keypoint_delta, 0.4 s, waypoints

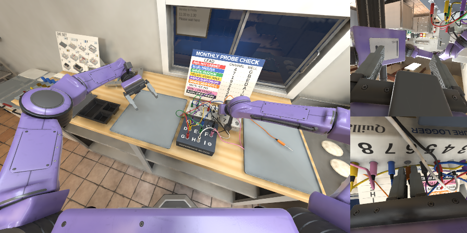R 265 514 448, 3 80 60, -100 0 5, 12. L -130 373 385, 61 33 -72, 79 -14 60, 94. Base. Head 0 52. Camera 594, 0 78 62, 100 0 0

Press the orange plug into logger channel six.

R500506500488501501512501500 L500500500 B500500500 E500499
